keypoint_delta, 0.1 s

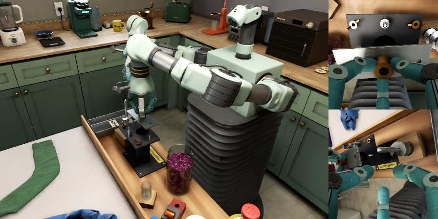R -134 444 935, -8 76 -64, 27 63 73, 32, tips 0 -24 147, 21 12 146, -20 12 147. L -74 485 743, 0 100 0, -89 0 46, 20, tips 0 19 146, 15 -10 146, -15 -9 147. Base. Camera 725, 1 54 84, 100 -1 0

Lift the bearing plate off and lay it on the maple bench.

R500500500502503503499497496i500500500m500500500 L525474475513500494487500508t500479489i477515484m526517482 B500500500
